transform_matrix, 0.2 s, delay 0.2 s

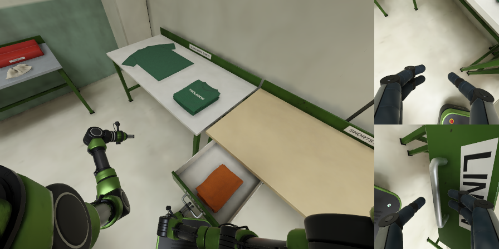R 244 8 698, 59 -58 -56, 40 -39 83, 44, tips 0 -31 145, 12 30 147, -12 30 147. L 578 427 931, 51 6 -86, 13 -99 0, 43, tips 0 31 146, 12 -30 147, -12 -29 147. Base. Head 4 53. Camera 107 8 1727, 60 5 -80, 8 -100 0
right matrix: 0.696 0.401 0.595 0.244 0.718 -0.386 -0.580 0.008 -0.003 0.831 -0.557 0.698; gripper: 0.044; thumb: 0.000 -0.031 0.145; index: 0.012 0.030 0.147; middle: -0.012 0.030 0.147
left matrix: 0.850 0.127 0.512 0.578 0.112 -0.992 0.062 0.427 0.515 0.005 -0.857 0.931; gripper: 0.043; thumb: 0.000 0.031 0.146; index: 0.012 -0.030 0.147; middle: -0.012 -0.029 0.147
base: 0.000 0.000 0.000
head: 0.077 0.921

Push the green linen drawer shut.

right matrix: 0.696 0.402 0.595 0.249 0.718 -0.386 -0.579 0.005 -0.003 0.830 -0.558 0.692
left matrix: 0.850 0.127 0.512 0.578 0.112 -0.992 0.061 0.427 0.515 0.005 -0.857 0.931; gripper: 0.044; middle: -0.012 -0.030 0.147
